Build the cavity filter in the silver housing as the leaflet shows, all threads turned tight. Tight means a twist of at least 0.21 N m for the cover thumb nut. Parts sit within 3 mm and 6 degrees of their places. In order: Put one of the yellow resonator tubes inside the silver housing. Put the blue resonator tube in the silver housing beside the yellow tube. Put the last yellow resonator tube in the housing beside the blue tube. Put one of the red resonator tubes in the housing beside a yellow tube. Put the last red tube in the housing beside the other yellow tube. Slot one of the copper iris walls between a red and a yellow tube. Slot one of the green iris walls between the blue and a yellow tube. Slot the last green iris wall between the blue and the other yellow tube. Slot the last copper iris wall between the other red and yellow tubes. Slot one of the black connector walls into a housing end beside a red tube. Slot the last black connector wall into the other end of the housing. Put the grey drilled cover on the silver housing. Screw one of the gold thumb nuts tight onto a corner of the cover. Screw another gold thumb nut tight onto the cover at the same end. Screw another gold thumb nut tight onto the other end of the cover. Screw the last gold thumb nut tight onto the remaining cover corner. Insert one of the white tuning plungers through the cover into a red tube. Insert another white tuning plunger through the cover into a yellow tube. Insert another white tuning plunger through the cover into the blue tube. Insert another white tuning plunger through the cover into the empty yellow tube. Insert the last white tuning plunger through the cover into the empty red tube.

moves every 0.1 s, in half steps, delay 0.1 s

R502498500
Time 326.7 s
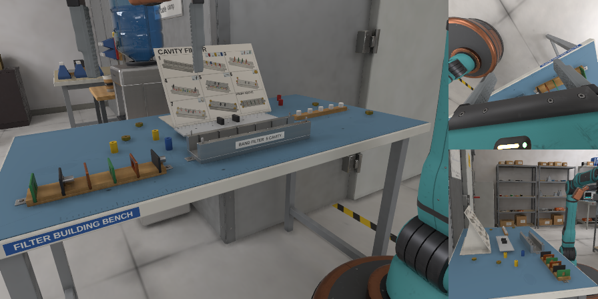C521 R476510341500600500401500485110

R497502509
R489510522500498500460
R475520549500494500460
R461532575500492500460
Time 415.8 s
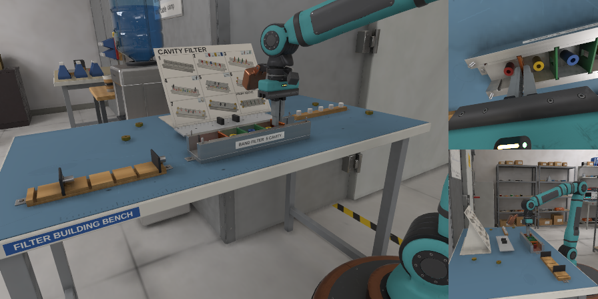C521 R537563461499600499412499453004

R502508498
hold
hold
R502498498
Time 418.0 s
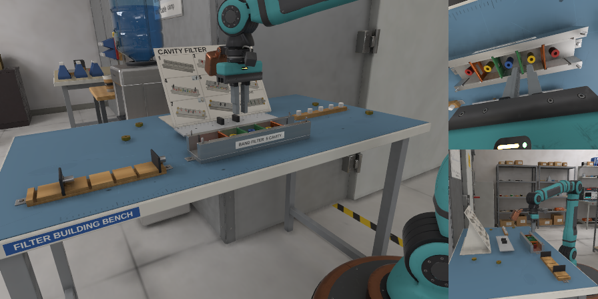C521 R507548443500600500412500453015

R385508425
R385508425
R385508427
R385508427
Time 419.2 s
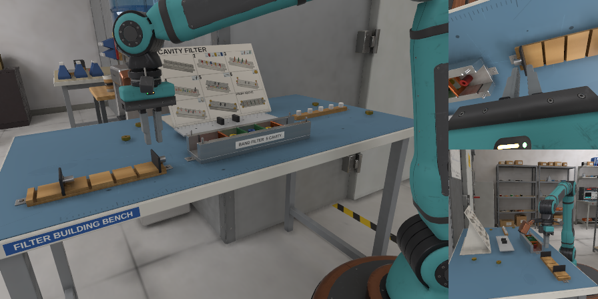C521 R457557413500600500412500453015

hold
hold
R502506500
R502516500
R502526500
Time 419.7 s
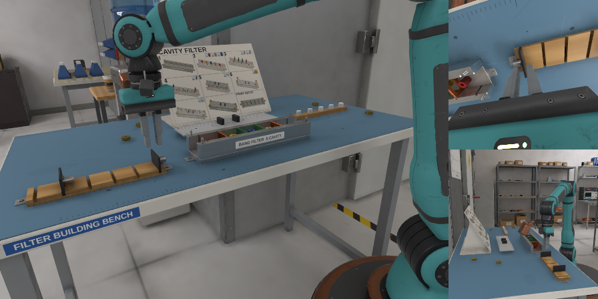C521 R457558412500600500412500453015

R502528500
R502522500
R502514500
hold
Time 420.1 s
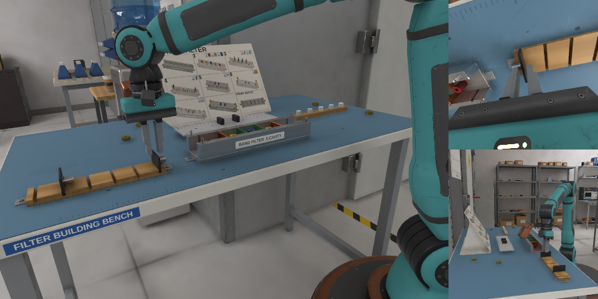C521 R457563413500600500412500453015

R504502497500500502485
hold
hold
hold
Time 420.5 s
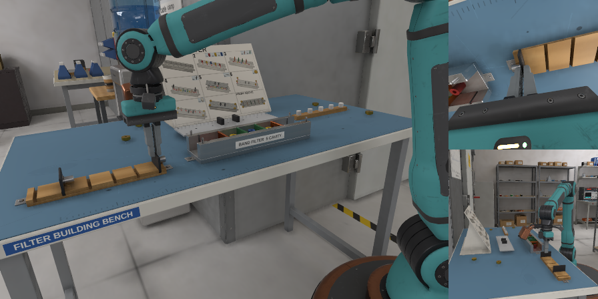C521 R457564413500600500412500453004

R502496500
R502482500
R504464501
R513434508
R527412518
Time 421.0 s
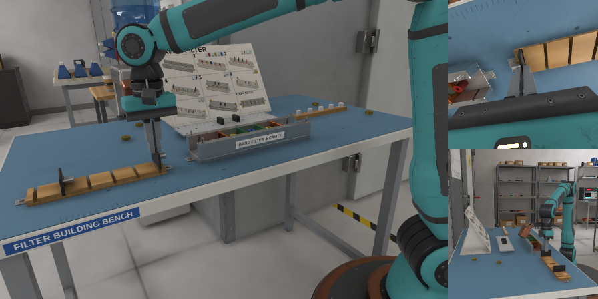C521 R457560413500600500412500453004

R546408531
R559422541
R555444538
R545464529502496498500
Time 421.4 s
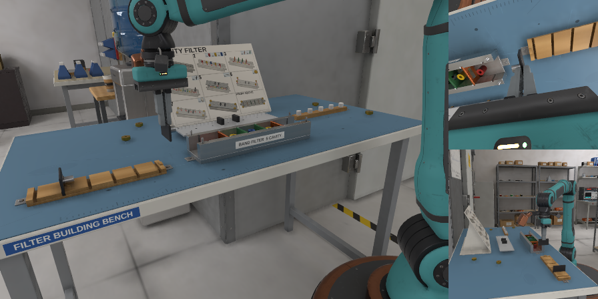C521 R465546419499600500412499453004

R531476519502478498500
R525482516502452498500
R523482515500420500500
R522484513500396500500
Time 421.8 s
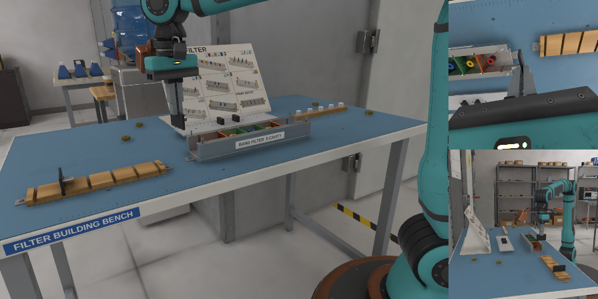C521 R471542423500600500422500437004

R522484513500384500500
R520484513500380500500
R520484513498378500500
R522484513498378500500
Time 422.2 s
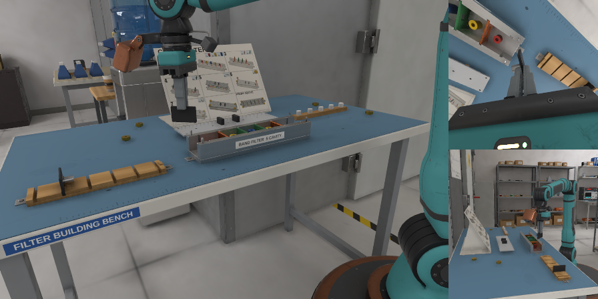C521 R474539426500600500484501401004

R523484515498378500500
R523486515500378500500
R523488515500376500500
R523490515500376500500
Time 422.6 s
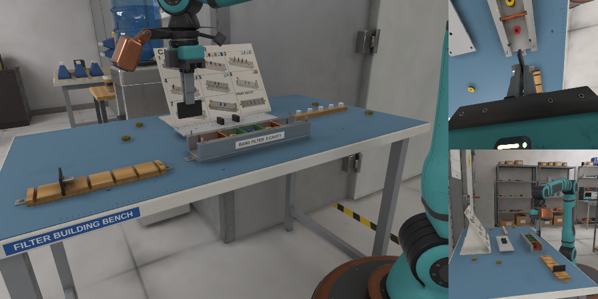C521 R478537428500600500557500418004

R523494515498376500500
R523498515500378500500
R522506513500378500500
R520512511500380500500
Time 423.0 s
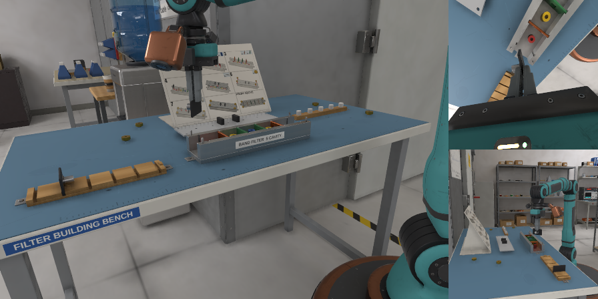C521 R482537431500600500598500482004

R515524508500396500500
R511536504502420500500
R506550501502452498500
R504556499
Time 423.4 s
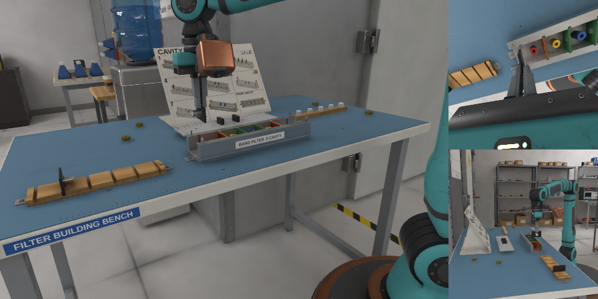C521 R484542433500600500591500542004

R502550500
R504534499
R504514497
hold
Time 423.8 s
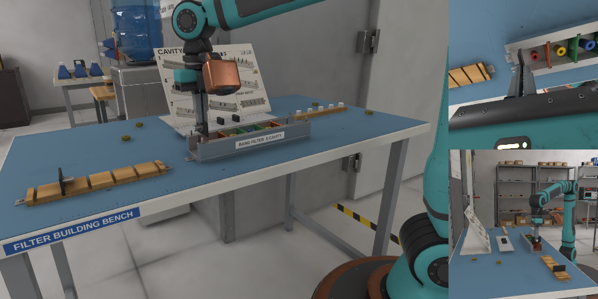C521 R484551433501600500589499546004

R502498498
hold
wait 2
R502498498500498502500
R502500498498498502500
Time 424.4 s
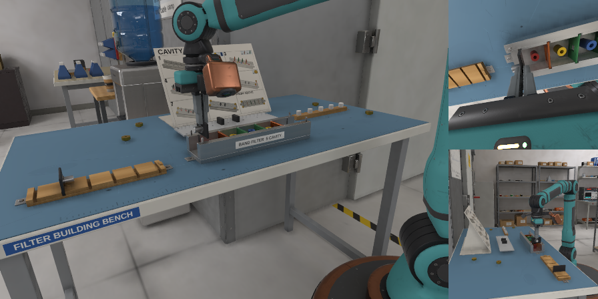C521 R484551433501600500589500546004

R504504497
R504508497
R502510498
R502510498
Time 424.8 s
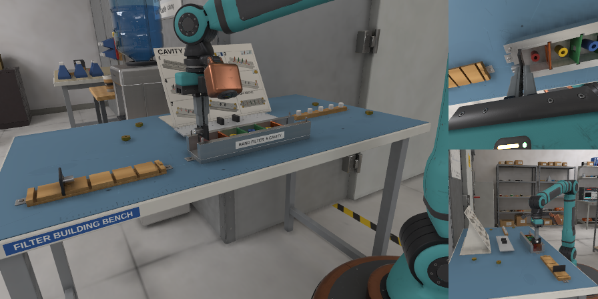C521 R484552433500600499588501547004

R502510500
R504508499
R502508500
R502508498
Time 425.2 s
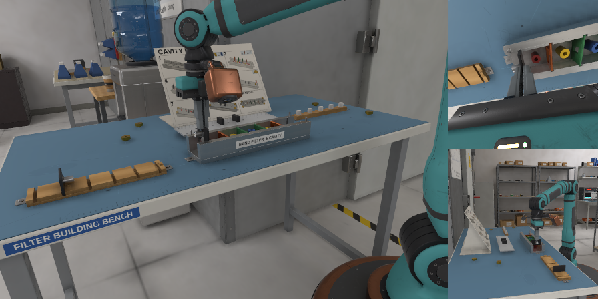C521 R484555433500600499588501547004

R502510498
R502510498
R502510498
R502510500
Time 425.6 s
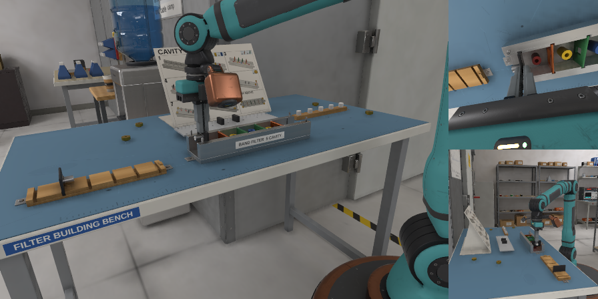C521 R484557433500600499588501547004

R502510500
R502510500
R502510498
R502508498
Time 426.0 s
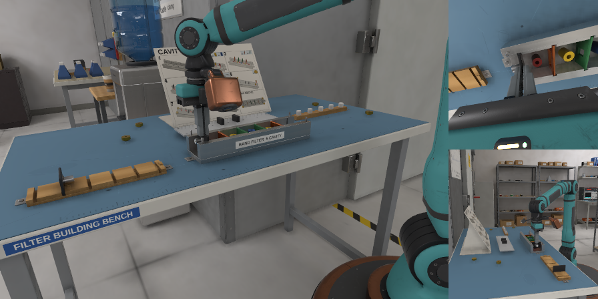C521 R484559433500600499588501547004

R502508498
R502508500
R502510500
R502510500
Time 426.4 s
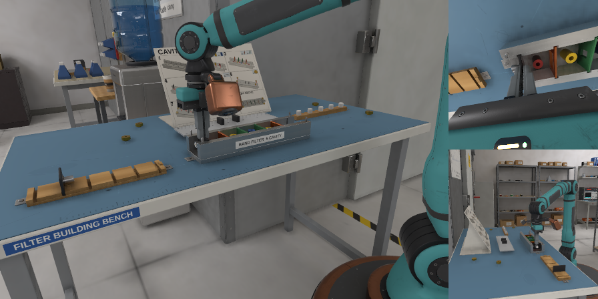C521 R484561433500600499588501547004

hold
hold
R502498498
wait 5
R502498500500498500511
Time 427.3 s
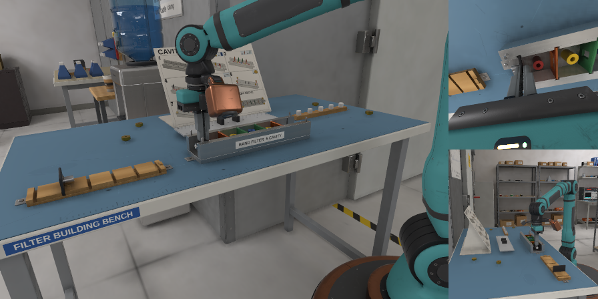C521 R484562433500600499588501547004

hold
hold
hold
R502490498
R502476498
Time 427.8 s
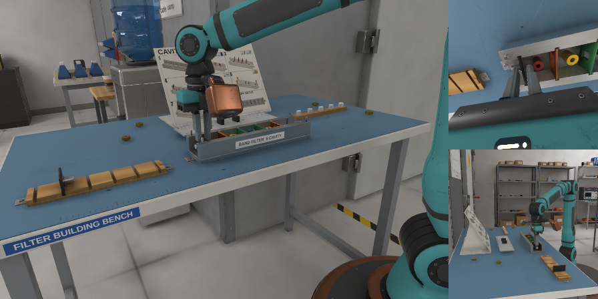C521 R484562433500600499588500548015

R490462489500510500500
R461452474500530500500
R432454456500556500500
R412468445500584500500
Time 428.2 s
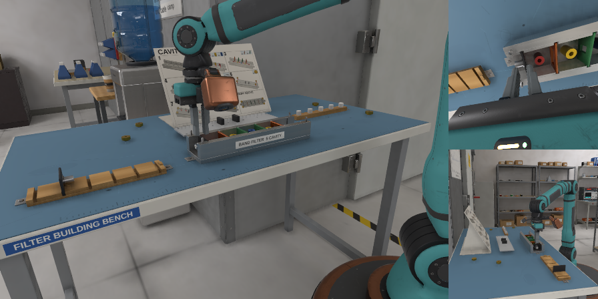C521 R482557431500600499591501542015

R405482440500602502500
R405492438500610502500
R403496437500612502500
R400496435500614500500
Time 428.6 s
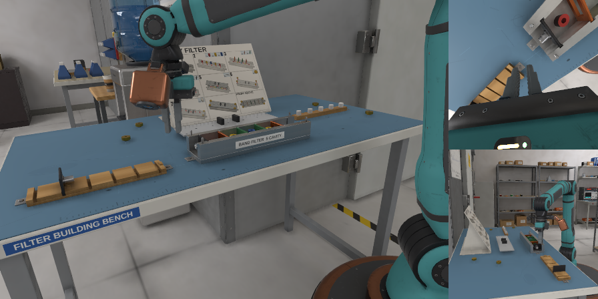C521 R465553421500600500599500485015

R398496435500616500500
R398496435500616502500
R398496435500616502500
R398496433500616502500
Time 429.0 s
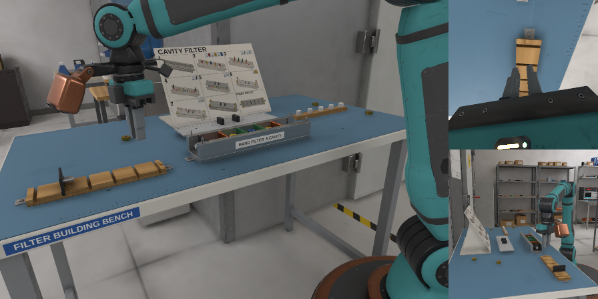C521 R447553410501600500564500423015

R398496433500618502500
R400498435500620502500
R403498437500620502500
R414504443500622502500
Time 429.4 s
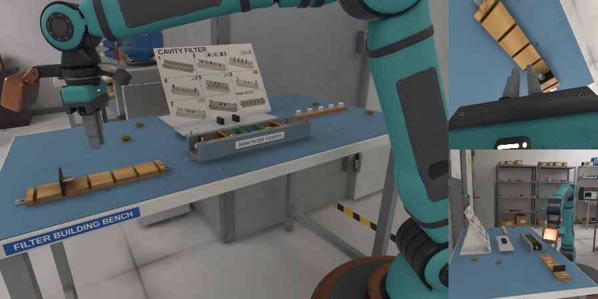C521 R428552398501600500495500400015

R430512453500622500500
R454518469500612500500
R475522482500592502500
R493518493500560502500
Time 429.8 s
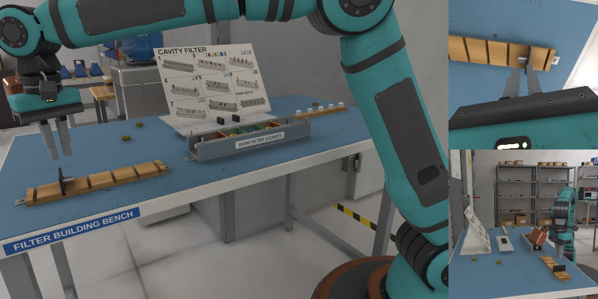C521 R414555390501600500428501431015

R500510498500530500500
hold
hold
hold
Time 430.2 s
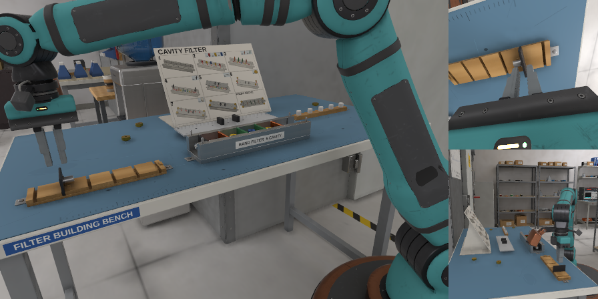C521 R413557389500600500412500453015

hold
hold
hold
R504494497
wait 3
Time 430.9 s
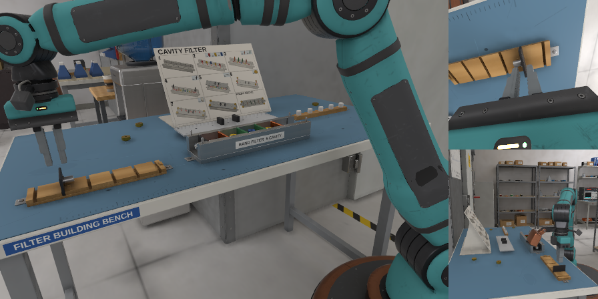C521 R413557389501600500412500453015

R502500500
R502508500
R502518500
R502526500
